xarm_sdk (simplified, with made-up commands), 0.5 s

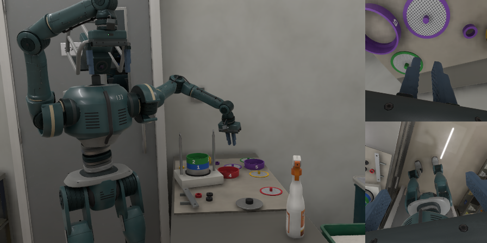R 408 -84 572, 0 0 -100, 0 -100 0, 110. L 81 706 141, -11 26 -96, -92 -38 0, 18. Base. Camera 1465 -500 601, -83 53 -18, 55 84 -3
right.set_servo_cartesian([407.9, -83.9, 571.9, -179.9, -0.1, -0.1])
right.set_gripper_position(850)
left.set_servo_cartesian([81.1, 706.1, 140.6, 179.8, 16.6, -67.4])
left.set_gripper_position(139)
base.move(0.0, 0.0, 0.0)

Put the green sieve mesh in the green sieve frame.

right.set_servo_cartesian([408.3, -83.7, 571.6, -180.0, 0.0, -0.1])
left.set_servo_cartesian([68.4, 815.3, 92.4, 180.1, 19.4, -79.9])
base.move(-0.2, -0.1, 0.0)
